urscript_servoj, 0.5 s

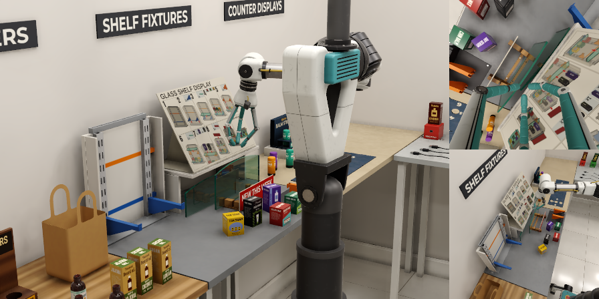R joints 52 65 -54 92 71 -80 15, 607 -499 220, 20 1 -98, 97 13 20, 21, tips 0 -17 200, 15 8 200, -14 8 199. Torso joints 493. Base. Camera -739 1393 837, 57 -77 -27, -80 -59 -1
servoj([0.9080, 1.1326, -0.9363, 1.6103, 1.2313, -1.4049, 0.2567])
rq_move(224)
set_thumb([0.000, -0.017, 0.200])
set_index([0.015, 0.008, 0.200])
set_middle([-0.014, 0.008, 0.199])
set_torso([0.493])
set_base([0.000, 0.000, 0.0000])

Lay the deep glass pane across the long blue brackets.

servoj([0.8832, 1.0862, -0.9684, 1.5062, 1.2036, -1.3274, 0.2758])
set_torso([0.494])
set_base([0.000, 0.000, -0.0001])
